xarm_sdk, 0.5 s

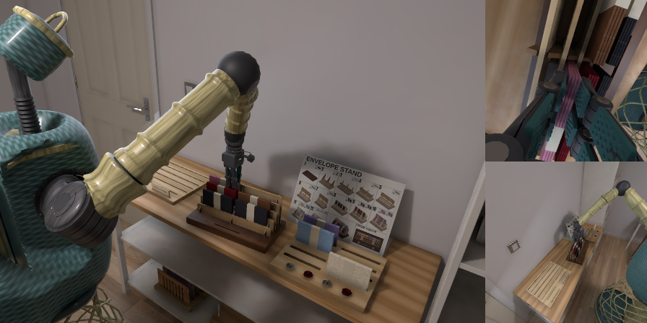R 737 4 967, -2 0 -100, -95 -32 2, 12. Base. Camera -136 -992 1744, 61 65 -45, 74 -67 3
arm.set_servo_cartesian([737.3, 4.4, 967.5, 179.1, 0.1, -71.4])
arm.set_gripper_position(91)
base.move(0.0, 0.0, 0.0)

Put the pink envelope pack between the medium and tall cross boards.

arm.set_servo_cartesian([736.7, 3.9, 966.3, 179.0, 0.2, -71.3])
arm.set_gripper_position(176)
